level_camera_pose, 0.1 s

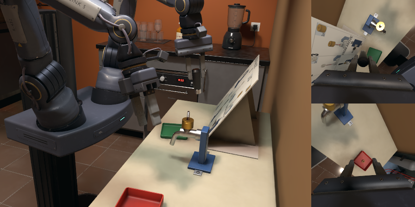R -7 289 630, 30 91 -28, 52 -40 -76, 56. L 140 241 894, 18 98 -2, -98 17 -12, 30. Base. Camera 491, 1 36 93, 100 -3 0
R498572408530591472552460424056 L535560473518598498402517488030 B500500500

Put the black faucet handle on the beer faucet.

R490572398536587466548451428056 L531561460510600498402509482022
